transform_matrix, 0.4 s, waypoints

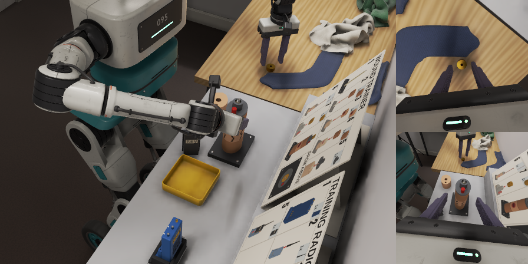R 443 -104 190, -13 76 -64, 99 16 0, 85. L 347 376 41, 0 0 -100, -66 -75 0, 55. Base. Camera 855 -932 1071, -36 60 -72, 83 56 5
right matrix: -0.100 0.987 -0.126 0.443 0.635 0.161 0.756 -0.104 0.766 -0.004 -0.643 0.190; gripper: 0.085
left matrix: 0.755 -0.656 -0.003 0.347 -0.656 -0.755 0.004 0.376 -0.005 -0.001 -1.000 0.041; gripper: 0.055
base: 0.000 0.000 0.000

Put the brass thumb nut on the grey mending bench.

right matrix: -0.103 0.987 -0.124 0.443 0.635 0.162 0.756 -0.104 0.766 -0.001 -0.643 0.191
left matrix: 0.682 -0.731 -0.002 0.347 -0.731 -0.682 -0.004 0.375 0.002 0.004 -1.000 0.017
